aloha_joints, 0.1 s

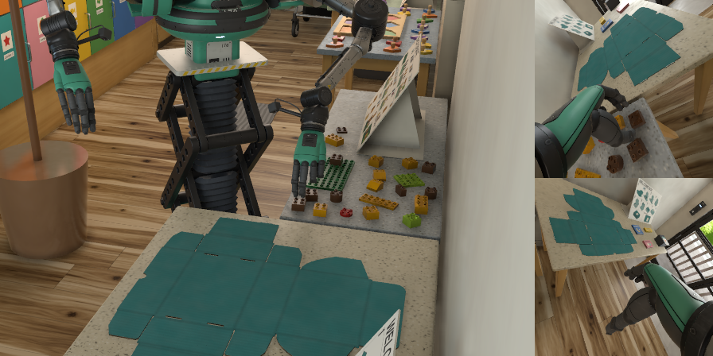R joints 16 138 -53 129 -24 5 141, 329 -461 241, 0 0 -100, 100 0 0, 96, tips 15 -12 123, 21 106 124, 4 106 125, -13 107 122, -28 104 102. L joints 77 29 -104 86 49 -36 45, 525 9 59, 0 -1 -100, -81 58 0, 46, tips 15 -16 124, 24 -77 125, 7 -77 126, -10 -40 66, -21 -39 59. Torso joints 311. Base. Camera 1891 -763 843, -81 40 -44, 44 90 2
[1.338, 0.499, -1.821, 1.503, 0.849, -0.628, 0.778, 0.48, 0.015, -0.016, 0.124, 0.024, -0.077, 0.125, 0.007, -0.077, 0.126, -0.010, -0.040, 0.066, -0.021, -0.039, 0.059, 0.276, 2.416, -0.920, 2.245, -0.419, 0.081, 2.460, 1.00, 0.015, -0.012, 0.123, 0.021, 0.106, 0.124, 0.004, 0.106, 0.125, -0.013, 0.107, 0.122, -0.028, 0.104, 0.102, 0.311, 0.000, 0.000, 0.000]

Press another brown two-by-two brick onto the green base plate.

[1.336, 0.502, -1.820, 1.505, 0.844, -0.627, 0.784, 0.48, 0.015, -0.016, 0.124, 0.024, -0.077, 0.125, 0.007, -0.077, 0.126, -0.010, -0.040, 0.066, -0.021, -0.039, 0.059, 0.275, 2.415, -0.919, 2.244, -0.419, 0.081, 2.460, 1.00, 0.015, -0.012, 0.123, 0.021, 0.106, 0.124, 0.004, 0.106, 0.125, -0.013, 0.107, 0.122, -0.028, 0.104, 0.102, 0.311, 0.000, 0.000, 0.000]
